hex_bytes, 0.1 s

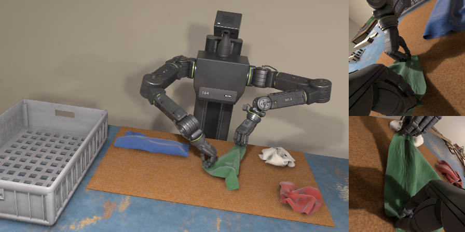R 219 794 1285, 0 100 0, 100 0 -8, 0, tips 12 30 106, 17 42 106, 3 41 106, -11 38 103, -23 40 91. L 366 735 1384, 0 100 0, 73 0 69, 0, tips 16 -39 103, 19 -50 105, 5 -40 106, -10 -38 102, -23 -40 92. Base. Camera 807, 4 41 91, 99 -10 0

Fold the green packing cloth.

803808806800800800FEE800800800800800800800800800800800800800800800800800800800800800FFF800800800800800800800800800800800800800800800800800800
